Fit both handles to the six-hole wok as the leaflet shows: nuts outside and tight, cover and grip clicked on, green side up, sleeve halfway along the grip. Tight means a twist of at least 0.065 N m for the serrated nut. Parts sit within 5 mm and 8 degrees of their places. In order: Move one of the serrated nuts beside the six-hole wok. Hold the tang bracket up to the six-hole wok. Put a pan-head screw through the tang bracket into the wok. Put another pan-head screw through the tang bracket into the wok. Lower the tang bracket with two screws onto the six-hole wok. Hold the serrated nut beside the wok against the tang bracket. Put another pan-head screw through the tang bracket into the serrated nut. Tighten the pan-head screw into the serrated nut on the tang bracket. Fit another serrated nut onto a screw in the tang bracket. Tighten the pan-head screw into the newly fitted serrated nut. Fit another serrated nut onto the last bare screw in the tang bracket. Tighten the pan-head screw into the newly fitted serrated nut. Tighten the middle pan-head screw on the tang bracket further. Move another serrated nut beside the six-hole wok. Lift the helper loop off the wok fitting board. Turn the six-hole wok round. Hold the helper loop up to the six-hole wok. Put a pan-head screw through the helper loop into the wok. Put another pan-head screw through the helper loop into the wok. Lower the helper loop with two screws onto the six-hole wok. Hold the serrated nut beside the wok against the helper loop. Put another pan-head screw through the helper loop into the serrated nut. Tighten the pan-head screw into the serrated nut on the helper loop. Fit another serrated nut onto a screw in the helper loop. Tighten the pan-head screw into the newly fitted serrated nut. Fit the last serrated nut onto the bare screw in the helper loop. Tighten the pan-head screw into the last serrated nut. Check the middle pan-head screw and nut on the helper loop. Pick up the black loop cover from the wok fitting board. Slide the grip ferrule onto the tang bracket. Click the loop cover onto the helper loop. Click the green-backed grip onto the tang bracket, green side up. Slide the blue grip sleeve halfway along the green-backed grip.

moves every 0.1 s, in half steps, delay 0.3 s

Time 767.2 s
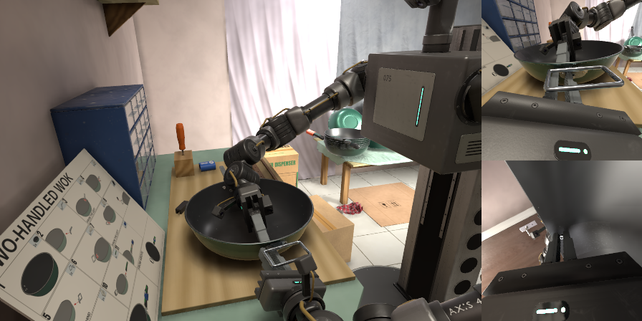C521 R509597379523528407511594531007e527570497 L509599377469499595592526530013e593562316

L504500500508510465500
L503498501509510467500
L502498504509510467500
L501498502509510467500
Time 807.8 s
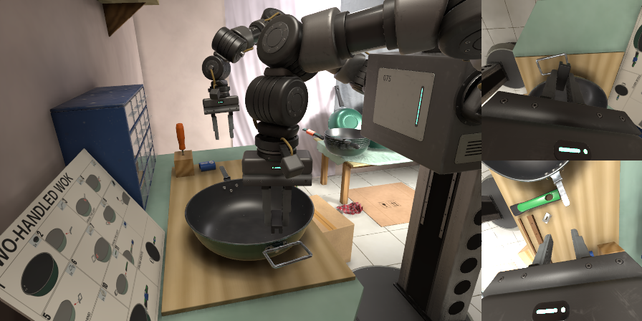C521 R482571480506599485402503482036e526487533 L513574365500600500401500511019e568491341

R494530459487484501500 L514500496500538500500
R497514479 L514502498500538500500
L513506499500538500500
L510512498500538500500e508496494
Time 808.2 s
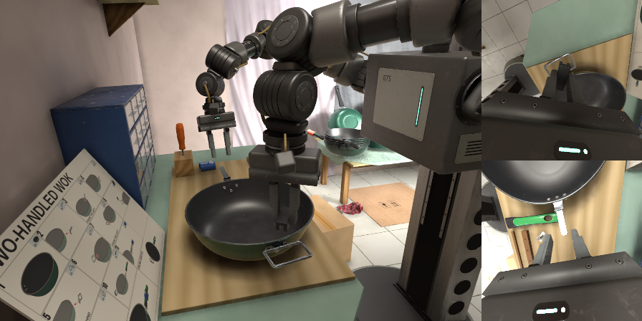C521 R480580467510596475406501465036e521496526 L516572364500600500407500537019e571488339

L509516496500538500500e505498496
R500500500 L507520497500538500500e503502497
L506524499500538500500
L504526500500538500500
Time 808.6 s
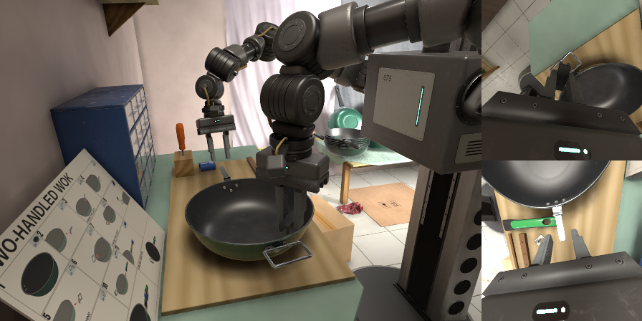C521 R480581465510596473407500463036e521498525 L519574363500600500419500558019e573488338

L504526500500538500500
L504526500503538501500
L505524497501536502500e498526486
L504520498500528500500
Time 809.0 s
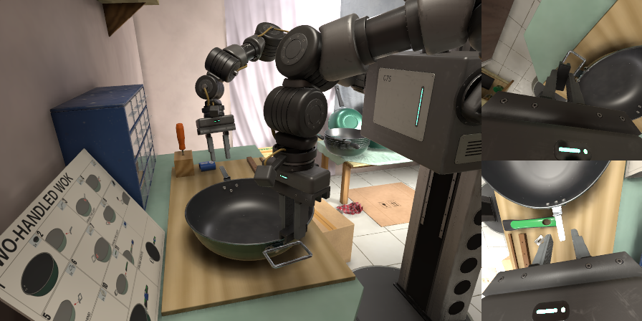C521 R480581465510596473407500463036e521498525 L520579363500600500440501580019e573489337

L504516498500520500500
L500506500500512500500
hold
hold
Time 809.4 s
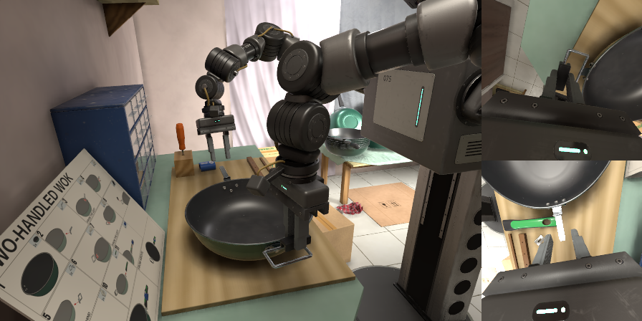C521 R480581465510596473407500463036e521498525 L521584362500600500460500592019e572493335

hold
R503518497 L499518503
R506534495499500498500 L497534503500502500500
R507546492 L497536503
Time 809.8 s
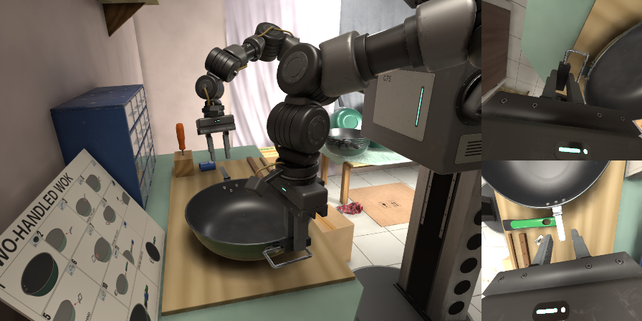C521 R480581465510596473407500463036e521498525 L521584362500600500463500593019e572493335

R507542492 L496524502
R508534494500502500500 L498512501
R505520497
R502510499
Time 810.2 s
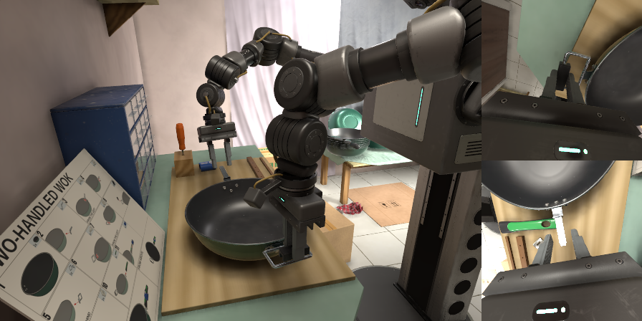C521 R481588464511596473407500463036e520502525 L520590363500600500464500593019e570496335

hold
hold
R502500499500500500464
hold
